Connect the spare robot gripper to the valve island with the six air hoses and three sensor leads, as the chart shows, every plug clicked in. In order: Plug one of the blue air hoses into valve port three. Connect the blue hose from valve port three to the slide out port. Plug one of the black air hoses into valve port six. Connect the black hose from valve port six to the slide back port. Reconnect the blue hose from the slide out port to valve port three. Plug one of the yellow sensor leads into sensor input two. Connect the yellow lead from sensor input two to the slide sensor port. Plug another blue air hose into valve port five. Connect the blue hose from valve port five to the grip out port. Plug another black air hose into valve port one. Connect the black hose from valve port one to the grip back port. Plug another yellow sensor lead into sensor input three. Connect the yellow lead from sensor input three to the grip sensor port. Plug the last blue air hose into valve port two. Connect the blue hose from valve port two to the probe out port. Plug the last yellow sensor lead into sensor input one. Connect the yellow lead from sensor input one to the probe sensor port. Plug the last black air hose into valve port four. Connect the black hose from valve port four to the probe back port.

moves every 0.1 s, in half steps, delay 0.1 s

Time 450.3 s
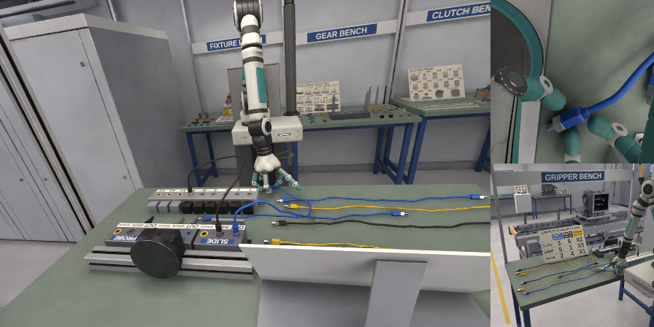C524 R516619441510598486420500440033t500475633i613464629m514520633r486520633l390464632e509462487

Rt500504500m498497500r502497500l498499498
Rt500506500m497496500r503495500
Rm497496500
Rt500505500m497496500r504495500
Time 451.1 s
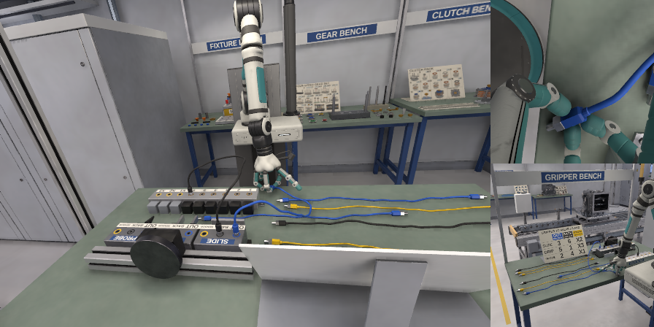C524 R516619441510599486420500440016t500484634i613464629m509513633r491513634l389464631e509462487

Rt500506496i497501503m498497497r502496497l500500499
Rt500509494i494502505m497496495r504494495l503501503
Rt500509494i494502505m497495495r504493495l506502505
Ri494502505m498494496l506502505
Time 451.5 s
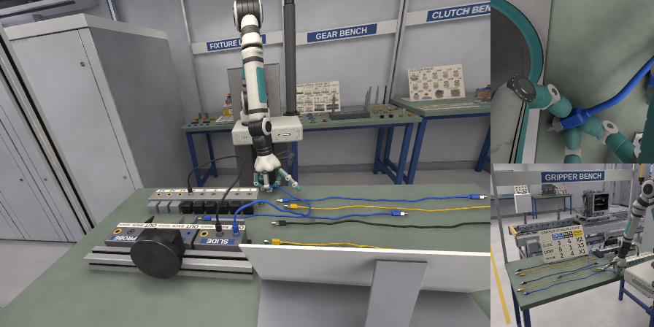C524 R516619441510599486420500440013t500486632i608465633m507512631r492512632l393465635e509462487

Ri494502505l506502504
Ri494502504m498495497l505502504
Ri494502504l504501503
Ri493502504l504501503
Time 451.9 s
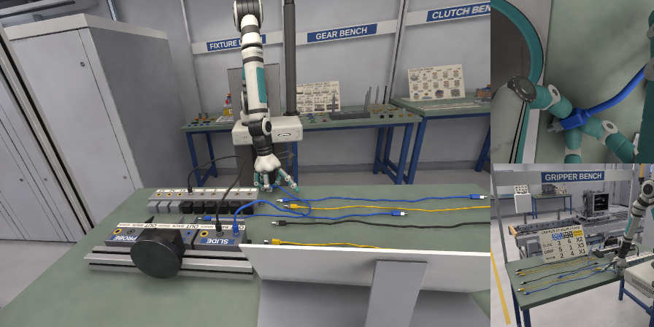C524 R516619441510599486420500440012t500486632i601468639m508512631r492512632l399467639e509462487

Rt500506496i496501503m499496498r502495498l502501501
Rt500502498i501500500m499499499r501498499l499500499
Rt500499500i504499498m500501500r500500499l497499498
Rr500500499
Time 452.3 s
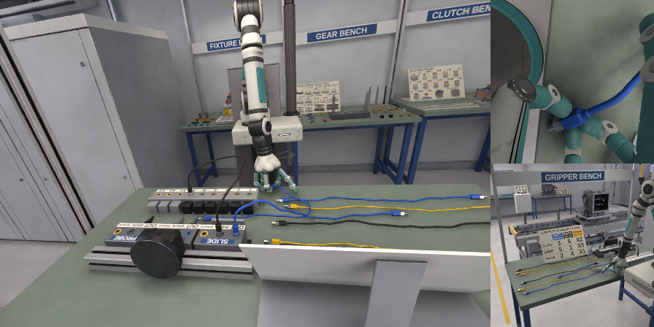C524 R516619441510599486420500440013t500485633i599468640m508512632r492512632l404469642e509462487

Rm501501500r499501500
Rt500499499i501500499r499501500
Rt500498499m502502500r498502500
hold
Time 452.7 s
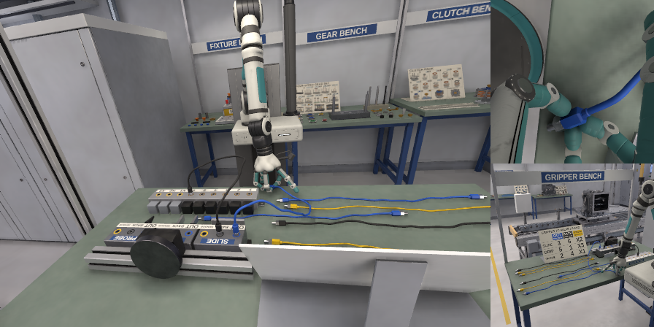C524 R516619441510599486420500440017t500483633i601468639m509513632r491513632l399467639e509462487

Rm501501500
R500496500i504498497l496499497
R500494500t500501501i511496491m500499501r500499501l488496490
Rt500504501m498497501r502496501
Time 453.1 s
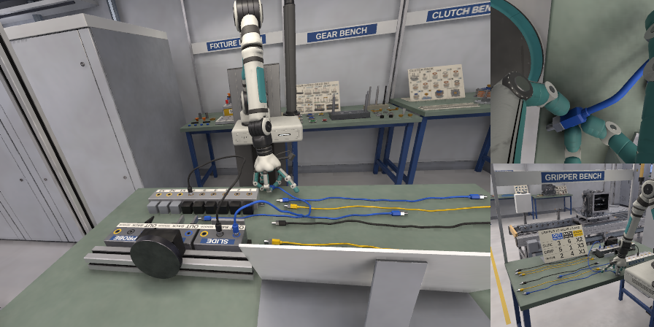C524 R516619441510599486420500440020t500482632i603467637m510515632r490515632l397467638e509462488

Rt500505500m498496500
Rt500503500i503499497m497496500r503495500
Rt500502498m499499499r501498498
Rt500505496i497501503m498497497r502496496l502501502
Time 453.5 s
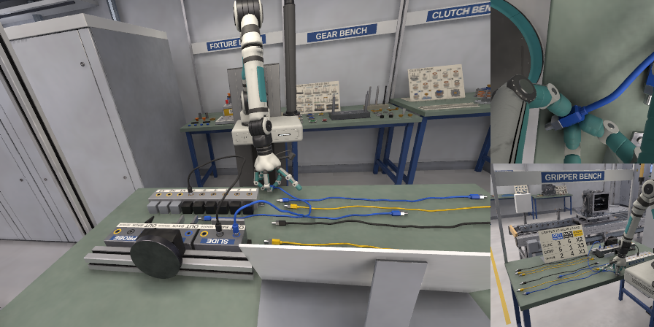C524 R516618441510599486420500440014t500484634i612464630m508512633r492512634l387463629e509462488

Rt500509493i495502504m497495495r504494494l505502505
Rt500509493i494502505m497494495l507502506
Ri494502505m497494496l507502506
Ri494502505r504493495l506502505
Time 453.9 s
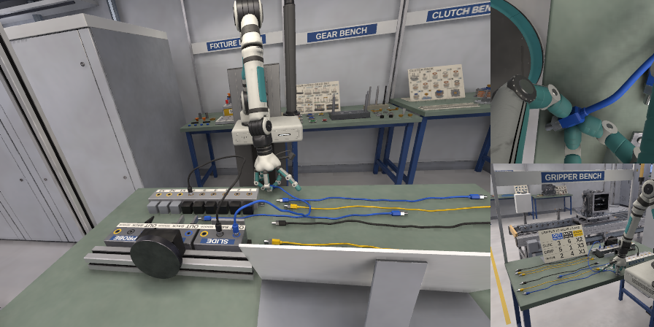C524 R516618441510599486420500440012t500485632i607465634m507512631r492512632l393465634e509462488

Ri494502504l506502505
Ri494502504m498495497
Ri493502504r503493495
Ri493502504
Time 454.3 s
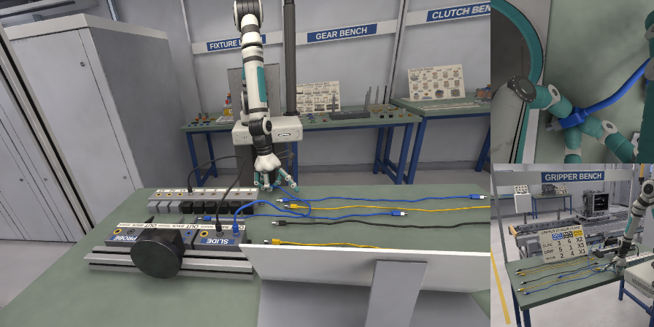C524 R516618441510599486420500440012t500485632i599468640m507511631r492512632l399467639e509462488

Ri493502504l501500501
R499496502t500511492i495502503m497493495r505491493
R497490500i495502503m496492495
R498476499500496500500
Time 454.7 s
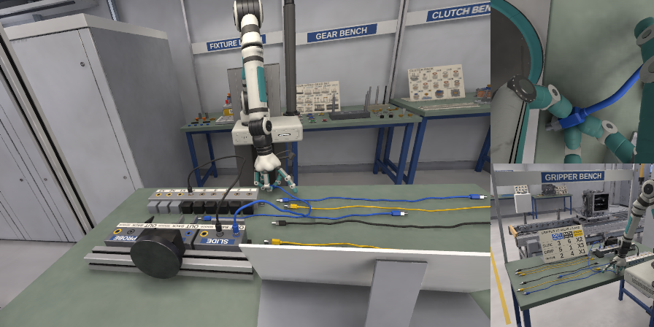C524 R516618441510599486420500440012t500486632i592470643m507511631r492511632l401468640e509462489

R498462499500488500500
R496450495500474497500
R495444486500458497500
R496448472500446497500
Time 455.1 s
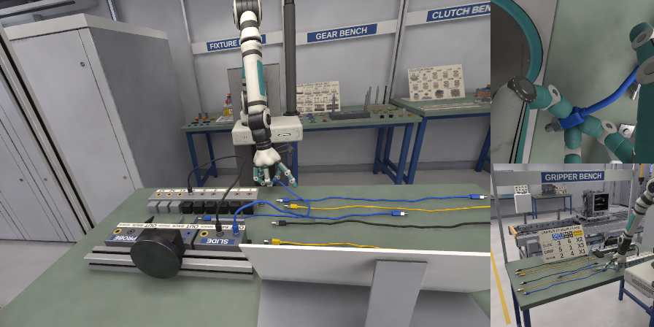C524 R516609440513598488429501430012t500486632i590471645m507511632r493511632l402468641e508458498

R498462456498438496500
R498480446498438493500
R495500444498446493500
R494516455496458495500
